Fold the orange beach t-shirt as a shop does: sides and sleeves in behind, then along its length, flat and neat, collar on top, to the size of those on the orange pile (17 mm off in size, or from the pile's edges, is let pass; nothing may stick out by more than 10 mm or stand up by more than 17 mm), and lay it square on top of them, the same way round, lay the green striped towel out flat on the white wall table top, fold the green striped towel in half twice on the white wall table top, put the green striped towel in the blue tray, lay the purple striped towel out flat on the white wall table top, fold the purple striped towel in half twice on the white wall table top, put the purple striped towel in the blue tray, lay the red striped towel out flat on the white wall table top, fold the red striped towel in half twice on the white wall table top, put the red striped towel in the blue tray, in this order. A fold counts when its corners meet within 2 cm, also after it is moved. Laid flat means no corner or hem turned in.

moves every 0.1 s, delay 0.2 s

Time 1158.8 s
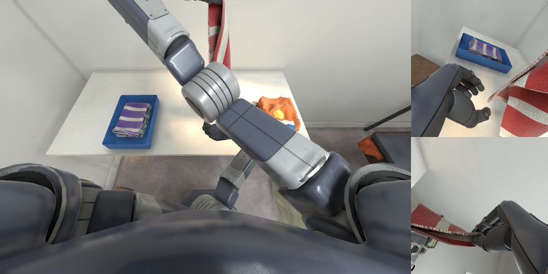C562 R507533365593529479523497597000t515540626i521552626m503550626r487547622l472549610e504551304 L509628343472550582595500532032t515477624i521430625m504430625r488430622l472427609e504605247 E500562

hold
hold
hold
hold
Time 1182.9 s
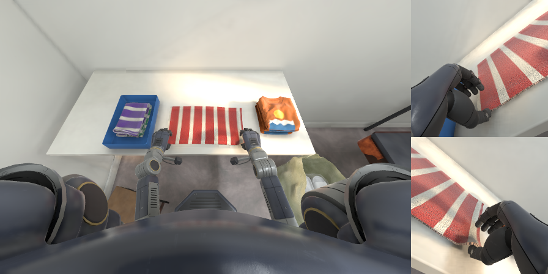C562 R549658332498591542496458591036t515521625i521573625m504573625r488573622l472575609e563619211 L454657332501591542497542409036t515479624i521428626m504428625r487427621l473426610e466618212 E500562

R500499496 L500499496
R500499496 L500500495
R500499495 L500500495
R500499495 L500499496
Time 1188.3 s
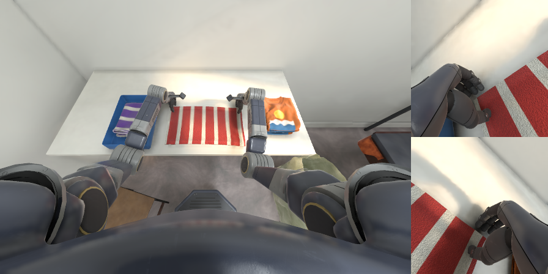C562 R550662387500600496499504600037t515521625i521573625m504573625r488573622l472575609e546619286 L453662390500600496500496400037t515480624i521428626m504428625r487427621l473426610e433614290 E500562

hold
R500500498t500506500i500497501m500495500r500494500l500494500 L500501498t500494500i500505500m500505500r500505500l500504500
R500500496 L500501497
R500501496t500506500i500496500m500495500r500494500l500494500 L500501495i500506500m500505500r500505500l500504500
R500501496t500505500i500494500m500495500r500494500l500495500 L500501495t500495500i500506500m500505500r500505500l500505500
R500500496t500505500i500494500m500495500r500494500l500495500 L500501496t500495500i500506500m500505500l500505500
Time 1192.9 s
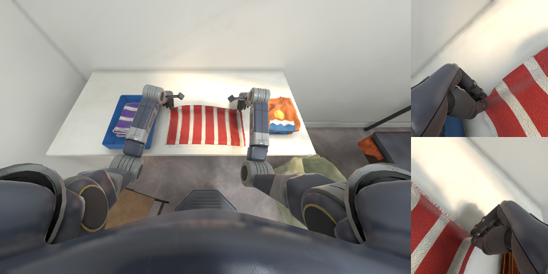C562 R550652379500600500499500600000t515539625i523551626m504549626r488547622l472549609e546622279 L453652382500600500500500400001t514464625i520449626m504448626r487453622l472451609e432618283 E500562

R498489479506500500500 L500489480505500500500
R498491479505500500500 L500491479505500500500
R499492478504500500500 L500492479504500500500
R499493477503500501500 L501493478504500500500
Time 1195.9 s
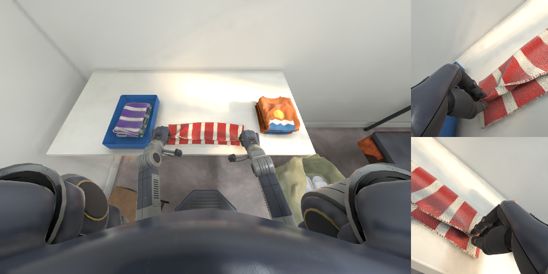C562 R549658332500593538500462593000t515539625i523551626m504549626r488547622l472549609e563619212 L452658338500593538501538407000t514463625i520448626m503448626r487453622l472451609e466621218 E500562

R501501494501500500500 L499500497502500500500
R500500496501500500500 L499500498
R500500497501500500500 L499500498
hold
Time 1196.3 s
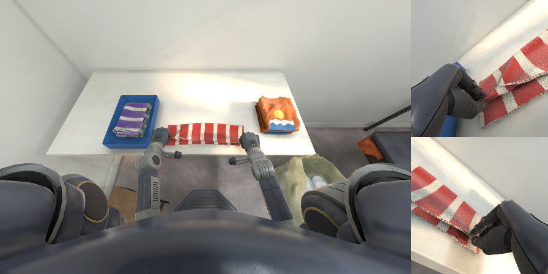C562 R549658330500592540500460592000t515539625i523551626m504549626r488547622l472549609e563618209 L452658337500592540500540408000t514463625i520448626m503448626r487453622l472451609e465620216 E500562

hold
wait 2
Rt501515494i498491496m501498498r500503501l500502501 Lt503484494i501509497m501503498r500497500l499498500
Rt500501498i499507501m500510500r500508500l498510502 Lt502498498i501496500m500492500r500489501l497489501
Rt500484500i499517501m500522500r499524501l499521501 Lt501514500i501482501m500482500r499478502l499476501
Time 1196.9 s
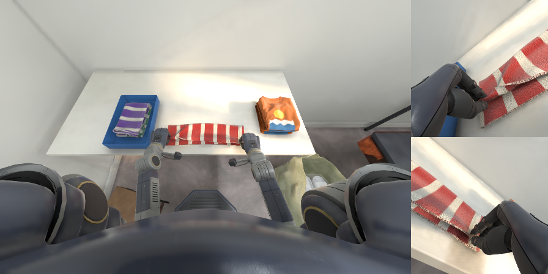C562 R549658330500592540500460592000t515539625i523551626m504549626r488547622l472550609e563617208 L452658336500592540500540408000t514463625i520448626m503448626r487453622l472451609e465620216 E500562

Rt500478500i500522499m500524500r499526500l501525499 Lt500519499i500477500m500478500r500478500l502475500
Rt500480501i499518499m500517500r500518499l502517498 Lt500518500i500480499r501486499l504488499
Rt500490500i499510499r501508499 Lt500509499i500489498r501491499l502493499
Rl500503499 Li500496499r500494500l500496499
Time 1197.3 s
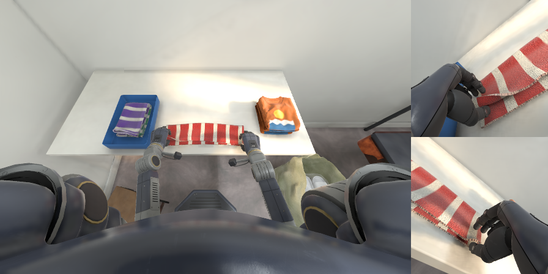C562 R549658330500592540500460592033t515523624i522570626m504572625r487572622l472573610e563617209 L452658336500592540500540408033t515478625i521430627m504428626r487431622l472426610e465620216 E500562

Rl500502500 Lr500496500
Lt500500501
hold
hold
R500499498 L500499499
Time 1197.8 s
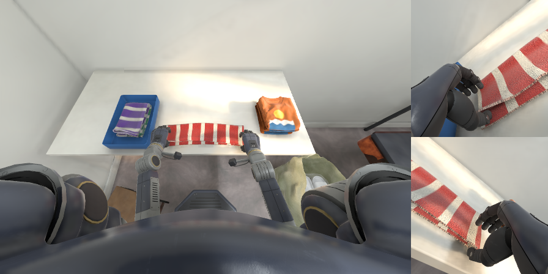C562 R549658330500592540500460592045t515517624i521577626m504576625r488576622l472579609e563617209 L452658336500592540500540408044t515483624i521423625m504424626r488423622l472421609e465620216 E500562

L500498498
R499498497 L500498498
R499497496 L500497498
R500497495 L500497497
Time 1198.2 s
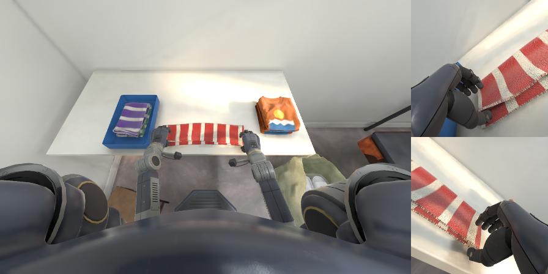C562 R549658329500592540500460592045t515517624i521577626m504576625r488576622l472579609e563617208 L452658336500592540500540408044t515483625i521423625m504424626r488423622l472421609e465620216 E500562

R500497495 L500496497
R500497496 L500496497
R500497496 L500496497
R500496495 L500497497
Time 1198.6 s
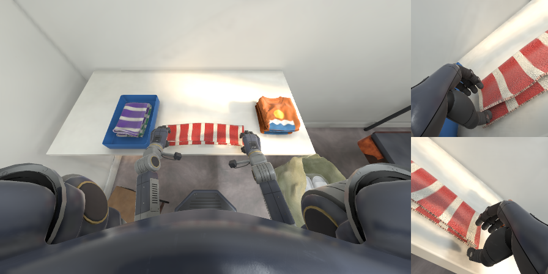C562 R549657328500592540500460592045t515517624i521577626m504576625r488576622l472579609e563616206 L452656335500592540500540408044t515483625i521423625m504424626r488423622l472421609e466620215 E500562

R500496495 L500497497
R500497496 L500497497
R500498496 L499497498
R500498497 L499497498
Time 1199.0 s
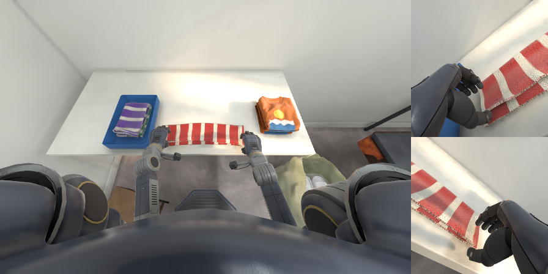C562 R549656326500591540500460591045t515517624i521577626m504576625r488576622l472579609e563615205 L452655334500591540501540409044t515483625i521423625m504424626r488423622l472421609e466619214 E500562

R499498498
hold
hold
hold
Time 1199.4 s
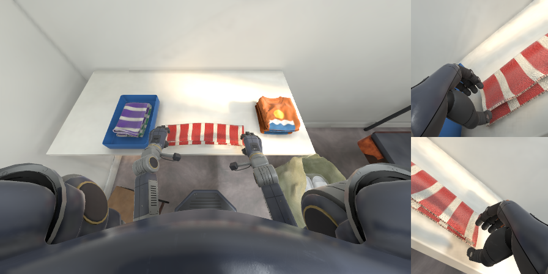C562 R549655325500592540500460592045t515517624i521577626m504576625r488576622l472579609e563614204 L452654333500592540500540408044t515483625i521423625m504424626r488423622l472421609e466619213 E500562

L500500499502500500500t500497500i500501500m500501500r500504500l500504500
L500501498503500500500t500492499i500504500m500503499
R500500499 L501503497504500500500t500497499i500501500m500502499
L501504496505500500500t500493498i500504499m500503499
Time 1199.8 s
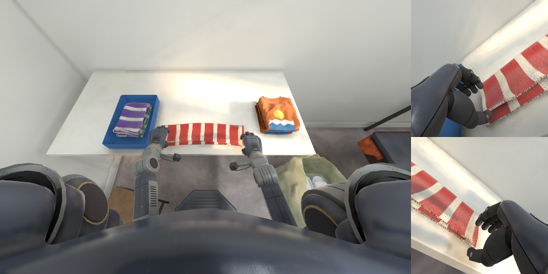C562 R549655325500592540500460592045t515517624i521577626m504576625r488576622l472579609e563614204 L452654333500591542500542409041t515481625i521424625m504425626r488425622l472423609e466618213 E500562

L501504497506500500500t500501500i500502500m500501500
L500504498506500500500
L500505500506500500500t500503501
L500505502507500500500
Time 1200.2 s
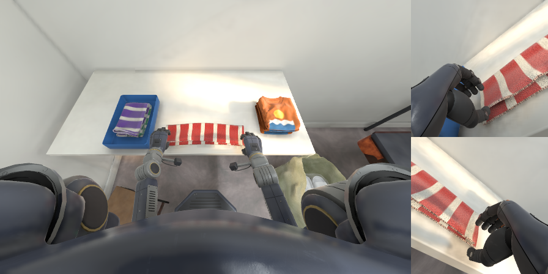C562 R549655325500592540500460592045t515517624i521577626m504576625r488576622l472579609e563614204 L453656333500587549500549413033t515476624i521428625m504428625r488427622l472425609e463617209 E500562

L500504504506500500500
L500502505505500500500
L500501506
L501500506502500500500
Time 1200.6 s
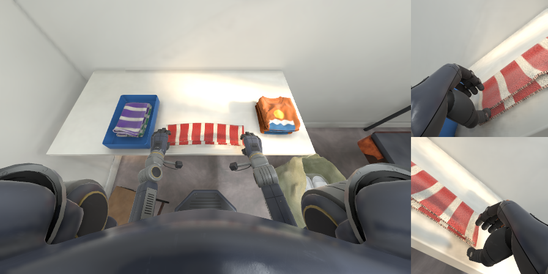C562 R549655325500592540500460592045t515517624i521577626m504576625r488576622l472579609e563614204 L453657334500582557500557418036t515478624i521428625m504427625r488427622l472425609e455617207 E500562

L501500505
L500500503
hold
hold
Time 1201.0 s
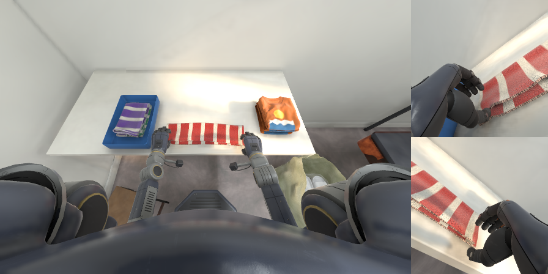C562 R549655325500592540500460592045t515517624i521577626m504576625r488576622l472579609e563614204 L453657337500581559500559419036t515478624i521428625m504427625r488427622l472425609e452619209 E500562

L500499500
Lt500501500
L500500500t500497500i500504500m500504500r500504500l500504500
L500501501496500500500i500502500m500501500r500506500l500506500
L501501502491500500500t501491498i500504499m500501499
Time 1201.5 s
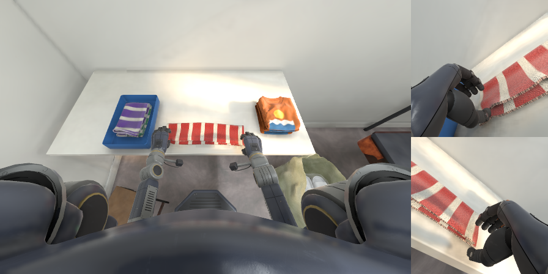C562 R549655325500592540500460592045t515517624i521577626m504576625r488576622l472579609e563614204 L453657337500581559500559419036t515479624i521428625m504428625r488427622l472425609e453619210 E500562

L500501503489500500500t500498500i500501500m500501500r500504500l500504500
L500501502489500500500t500494499i500504499m500502500r500503500l500503500
L500501502489500500500t500502501i500499501m500499501r500501500l500501500
L499502502489500500500t500495499i500503500m500501500r500501500l500502500
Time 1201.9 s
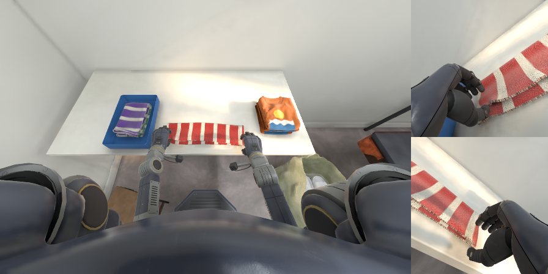C562 R549655325500592540500460592045t515517624i521577626m504576625r488576622l472579609e563614204 L453658338500588548500548412027t515473624i521432625m504430625r488434622l472432609e462620213 E500562

L499502501489500500500t500503500i500499500m500501500r500496500l500497500e497507514
L500501501490500500500t500503501i500499500
L501501501490500500500
L500502501489500500500
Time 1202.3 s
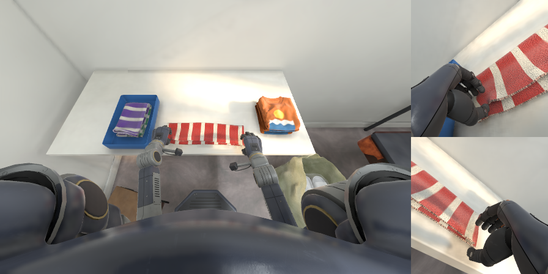C562 R549655325500592540500460592045t515517624i521577626m504576625r488576622l472579609e563614204 L453659338500595532500532405025t515472624i521433625m504431625r488433622l472431609e466622220 E500562

L499502501489500500500t500502500
L499502501490500500500
L499501500494500500500
L500501499t499503500
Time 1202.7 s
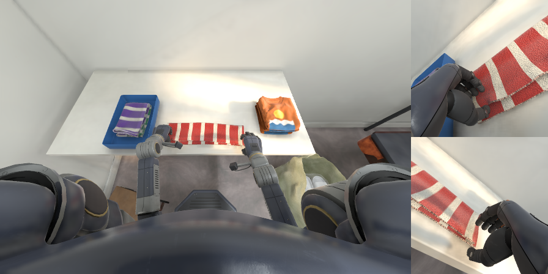C562 R549655325500592540500460592045t515517624i521577626m504576625r488576622l472579609e563614204 L453660338499599517501517401027t515473624i521432625m504431625r488431622l472430609e462625227 E500562

hold
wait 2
Lt500497501i500505500m500504501r500506500l500505500
L500501499501500500500
L500501498503500500500t500496500i500505500m500505500r500506500l500505500
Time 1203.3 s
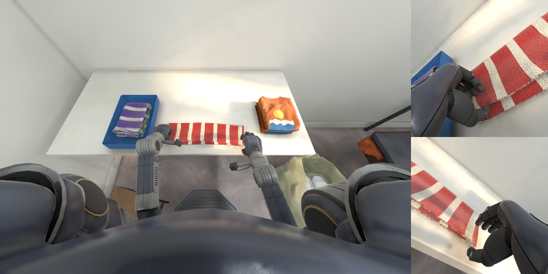C562 R549655325500592540500460592045t515517624i521577626m504576625r488576622l472579609e563614204 L453661338500599514500514401027t515474624i521432625m504431625r488431622l472430609e460626229 E500562

L500501496503500500500t500494500i500506500m500506500r500506500l501505500
L500501495503500500500i500506500m500506500r500506500l500505500
L499501496504500500500t500495500i500506500m500506500r500506500l500505500
L499502496504500500500t500495499i500507499m500507499r500506499l500505500
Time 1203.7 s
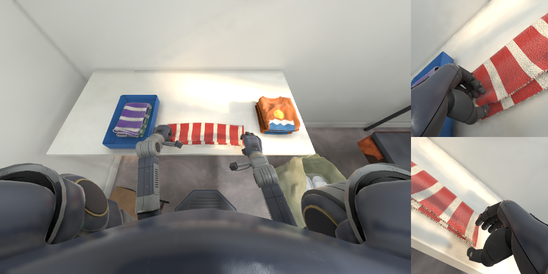C562 R549655325500592540500460592045t515517624i521577626m504576625r488576622l472579609e563614204 L453661337499599516501516401018t515470624i521437626m504437626r488439622l472436609e462625227 E500562

L500502495503500500500t500494499i500507499m500507499r500506499l500505500
L500501495503500500500t500495500i500507499m500507499r500506500l500505500
L500502495503500500500m500506499l500505500
L500502496t500495500i499507499m500507499r500505500l501505500
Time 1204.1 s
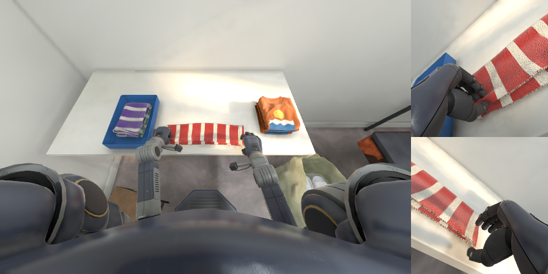C562 R549655325500592540500460592045t515517624i521577626m504576625r488576622l472579609e563614204 L453661336499598521501521402006t515465624i521444626m504443626r488447621l472443609e464624223 E500562

L500503496t500493499i499503499m500507499l501505500
Lt500495499i499505499m501503499
Lt501488496i499509497m501505497
Lt502481494i499512496m501507497
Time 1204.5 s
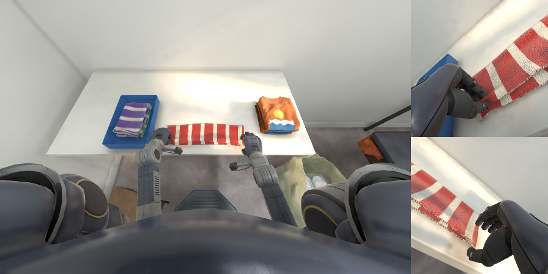C562 R549655325500592540500460592045t515517624i521577626m504576625r488576622l472579609e563614204 L453660335499597524501524403002t514464626i521446627m503447627r487452622l473449609e465622221 E500562

L500503498t502478493i499514495m501508497
hold
L500503499500501499500
Lt502479492m500508496
hold
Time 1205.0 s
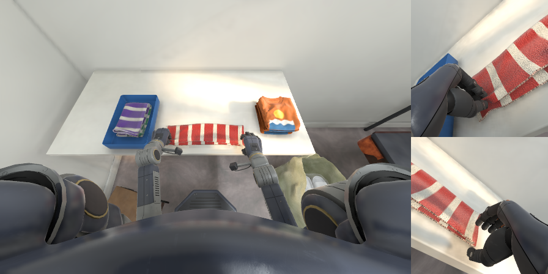C562 R549655325500592540500460592045t515517624i521577626m504576625r488576622l472579609e563614204 L453660334499597524501524403001t515463626i521446627m504447627r487453622l473451609e466622221 E500562

hold
L500502499
L500500498m501508496
L500498498
L500496498
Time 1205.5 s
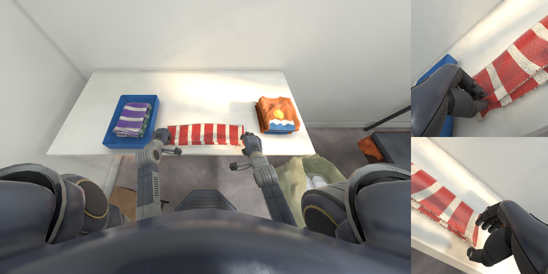C562 R549655325500592540500460592045t515517624i521577626m504576625r488576622l472579609e563614204 L453660334500597525500525403001t515463625i521446627m504447627r487453622l473451609e465622221 E500562

L500495499
L500494499
L500494499
L500496499
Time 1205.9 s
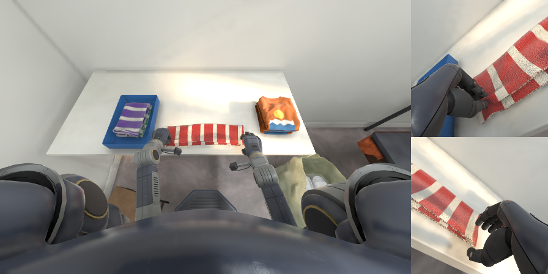C562 R549655325500592540500460592045t515517624i521577626m504576625r488576622l472579609e563614204 L453659334500597524500524403001t515463625i521446627m504448627r488453622l473451609e466622220 E500562

hold
L500499500
hold
hold
L499498499
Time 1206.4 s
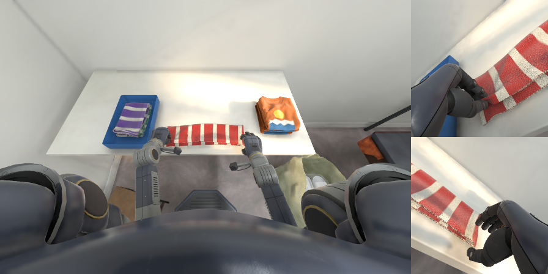C562 R549655325500592540500460592045t515517624i521577626m504576625r488576622l472579609e563614204 L453657334500597524500524403001t515463625i521446627m504448627r488453622l473451609e466622220 E500562

L499496500
L500495500
L500494501
L500493501
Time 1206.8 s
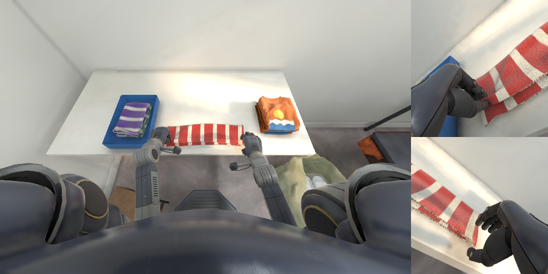C562 R549655325500592540500460592045t515517624i521577626m504576625r488576622l472579609e563614204 L453656334500597524500524403001t515463625i521446627m504448627r488453622l473451609e466622221 E500562

L500493501
L500494500
L500496500
hold
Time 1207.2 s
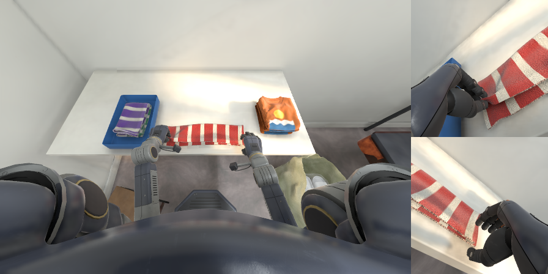C562 R549655325500592540500460592045t515517624i521577626m504576625r488576622l472579609e563614204 L453654334500597524500524403001t515463625i521446627m504448627r488453622l473451609e465623221 E500562

hold
hold
L499497501
L499493503
L499490504
